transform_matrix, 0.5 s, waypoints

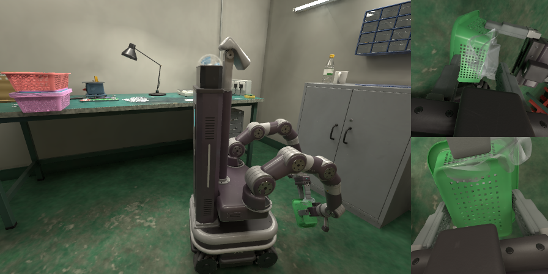R 479 -16 183, 0 72 -69, 100 0 -1, 91. L 486 45 248, -1 -55 -83, 1 -83 55, 54. Base. Camera -261 -845 963, 12 94 -32, 99 -13 2
right matrix: 0.006 1.000 -0.004 0.479 0.695 -0.001 0.719 -0.016 0.719 -0.007 -0.695 0.183; gripper: 0.091
left matrix: 1.000 0.011 -0.013 0.486 0.002 -0.832 -0.555 0.045 -0.017 0.555 -0.832 0.248; gripper: 0.054
base: 0.000 0.000 0.000

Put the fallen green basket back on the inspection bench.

right matrix: 0.006 1.000 -0.004 0.478 0.694 -0.002 0.720 -0.016 0.720 -0.007 -0.694 0.183; gripper: 0.086
left matrix: 1.000 0.010 -0.012 0.486 0.002 -0.832 -0.555 0.042 -0.016 0.555 -0.832 0.243
base: 0.000 0.000 -0.001
